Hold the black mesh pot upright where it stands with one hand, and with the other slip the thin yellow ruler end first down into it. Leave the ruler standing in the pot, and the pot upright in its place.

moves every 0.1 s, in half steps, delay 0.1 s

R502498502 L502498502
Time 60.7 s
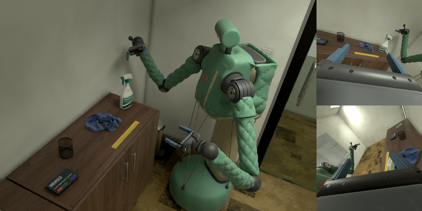C534 R483722720498507400409541505110e547823803 L544742549422507562561487578110e671824549

R502494502 L502494502
R502488502e498490498 L502486500e496490498
R502478502e498480498 L502478500e496478498
R502468502e500470498 L502468502e498468500
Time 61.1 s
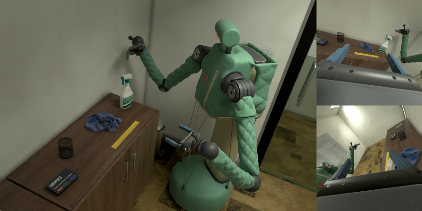C534 R483720720498507400409541505110e547822804 L544740549422507562561487578110e671823549

R504460500e498462498 L502460502e496462500
R502450500e496454500 L502450502e494454496
R502446502e490452502 L502446502e494452492
R502446502e490452500 L502446502e494452492
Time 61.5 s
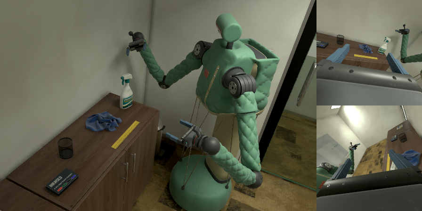C534 R483711720498507400409541505110e546814804 L544731549422507562561487578110e671815549

R502452502e494456500 L502452500e494456494
R502458502e498460498 L502458500e496460498
R502458502e498460498 L502458502e496460498
R502460502e500460496 L504458502e496460500
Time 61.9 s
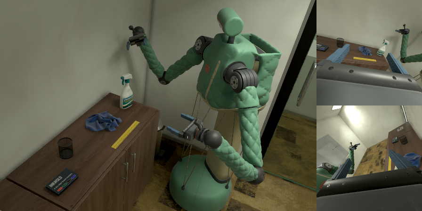C534 R483701720498507400409541505110e545804804 L544721549422507562561487578110e671805548

R502458502e498458498 L504456502e496458498
R502458502e500460498 L502458502e496458498
R504456500e498458498 L502456500e496458498
R504456500e496458498 L502454500e494456496
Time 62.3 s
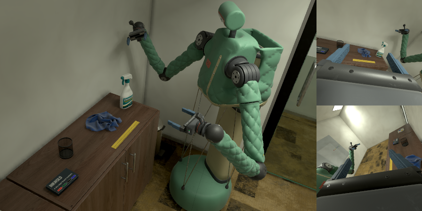C534 R483692720498507400409541505110e545795804 L544712549422507562561487578110e671796548

R502456502e496458498 L502456502e496456498
R502456502e496458498 L502456502e496456498
R502460502e498460498 L502458502e496460500
R502458502e498460498 L502458502e494460498
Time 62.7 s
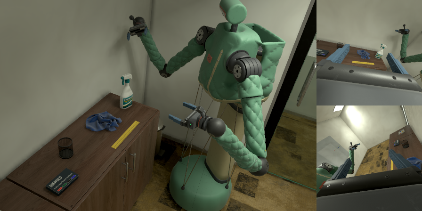C534 R483683720498507400409541505110e545786804 L544703549422507562561487578110e671787548

R502458502e498460498 L502458502e496460498
R502454502e496456498 L502454500e496456496
R504456502e496458498 L504454500e496456498
R504456502e498458498 L504456502e496458498
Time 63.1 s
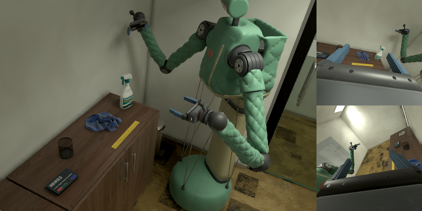C534 R483674720498507400409541505110e546777804 L543694549422507562561487578110e671779548

R502458502e498460498 L502458502e496458500
R502458502e498458498 L502458502e494458498
R502458502e498460496 L502458502e496458500
R502468502e504466494 L502468502e498462504
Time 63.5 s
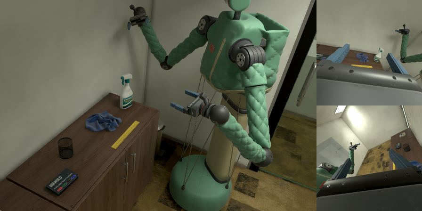C534 R483666720498507400409541505110e546768804 L544685549422507562561487578110e671769548

R502476502e504474494 L502476500e498472504
R504486502e500486496 L504486500
Re496496498
L502496502
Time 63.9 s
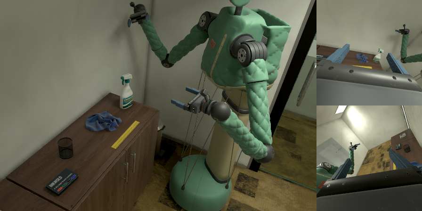C534 R483662720498507400409541505110e547763803 L544682549422507562561487578110e672764550

hold
hold
R500498498 L500498502
R493512484504502502500 L484510505498498500500
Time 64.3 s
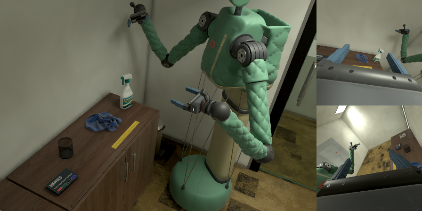C534 R483662720498507400409541505110e547763803 L544682549422507562561487578110e672764550

R484530465508504504497 L462526508496494498500
R472550447512504507500 L438546509492492496500
R467564430514506507494 L421560510490490494500
R469570425516508507500 L419566510492488494500
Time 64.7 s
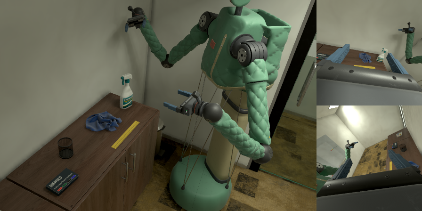C534 R478670711496513401408537509104e547763802 L533690551420511558557489581110e669764549

R476572423518508509495e495510478 L419568510492486494500e464512506
R483572425518508509500e495510476 L421568512492488494500e458512506
R489574425520508509495e495508478 L421568512492488494500e456510506
R495578424522508507500 L419570512492488492500e452510508
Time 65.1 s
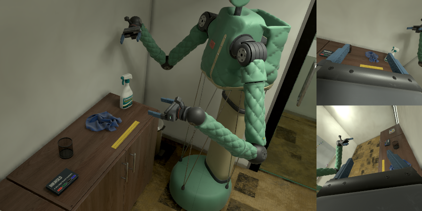C534 R472687694489525404407530519094e546765798 L515705553416518551550491586110e663766550

R499578424522508507495 L419570512492488492500e448512510
R503580428520508507500 L421570512492488494500e445514514
R507582430520508507494 L421572512492488494500e443514517
R515582433522506505500 L419570512492490492500e439514521
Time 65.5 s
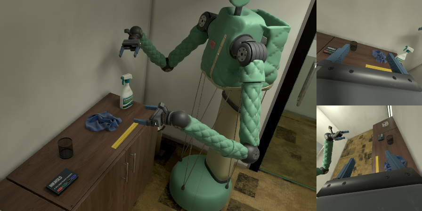C534 R472704678482539410406522528083e547767794 L497721555413525542542493591110e654769553

R519584435522506505494 L419570512492490492500
R521586439520506505500 L421570512494490492500
R525586443520506503495 L423570513494490494500
R526586447520504503500e514522463 L423568512494490494500
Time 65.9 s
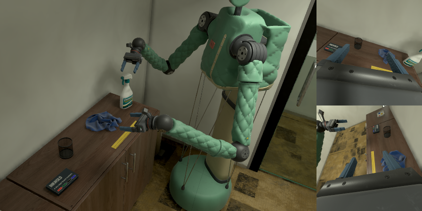C534 R475724663477552418407513535072e549770789 L479737557412532535535495593110e642772558

R528588449518504503495 L423568512494490494500
R530592453518504501500 L421570514494492494500
R530596457518504501495 L419570514494492494500e424510539
R528598463516502501500 L419570512496492492500
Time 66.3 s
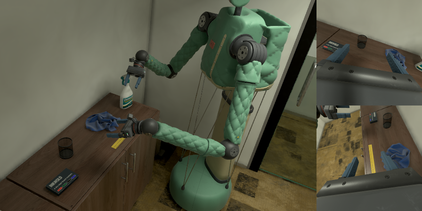C534 R481744652473563427408507539062e554775783 L462753559411537528529498596110e630774564

R527598469514502501497 L421566512496492494500
R525600475512502501500e535518482 L421564514496492496500
R523602479512502499500e537518484 L423568514496492494500
R519602485510502498500e533514487 L421566514496494494500
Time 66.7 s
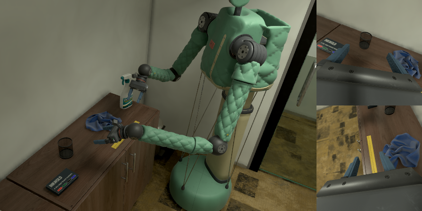C534 R486766645472570434409503541059e561780779 L444768562412542522524499597110e615775571

R517608489508502500497e532512493 L419564512498494496500
R510608494506500500500e530510497 L427558513498496498500
R506604500506500500500 L437548511498496498500
R502594504 L451536510
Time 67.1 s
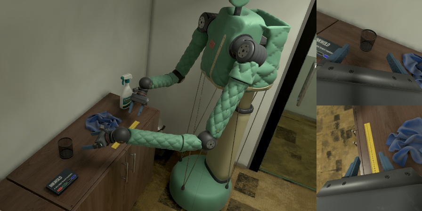C534 R488790643472574438409501542056e570782779 L427782564412544519521500598110e601773578

R502582506502500500500 L466526508498498498500
R500564506 L482512503
R498544506
R500522504
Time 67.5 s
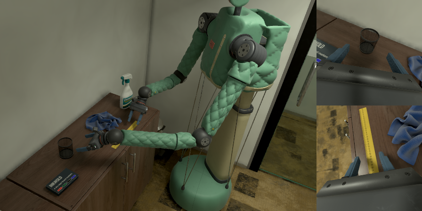C534 R488807643472574439409500542056e574783780 L421787566413546517520501598110e593771580

R502506502
hold
hold
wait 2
R502494500 L504494500
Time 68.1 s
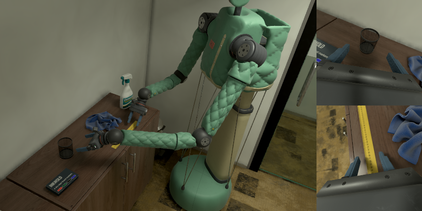C534 R488809644472575440409500542056e575783780 L421787566413546517520501598110e593771580

hold
L504494500
R504496500
hold
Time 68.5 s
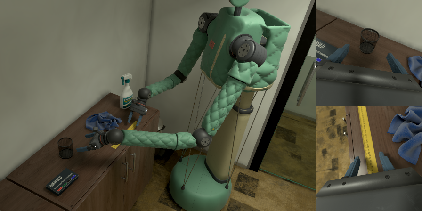C534 R488808644472575440409500542056e575783780 L421787566413546517520501598110e593771580

hold
R500502502502502500500 L478508505
R500508502 L452522510
R500514500500502498500 L431534513502500500500
